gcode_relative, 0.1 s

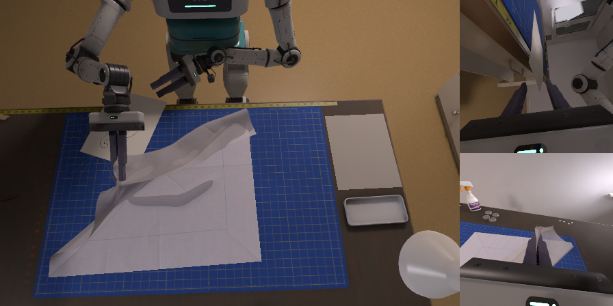R 723 -209 1140, 90 0 -43, 0 -100 0, 3. L 303 -182 905, 45 -88 -17, 8 -15 99, 52. Camera 998 71 1947, -38 1 -92, 3 100 0

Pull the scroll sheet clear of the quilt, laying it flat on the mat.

T1 G91 G1 X0.0 Y0.0 Z0.0 A0.0 B0.0 C0.0 S2.3
T2 G91 G1 X1.4 Y-2.5 Z-0.2
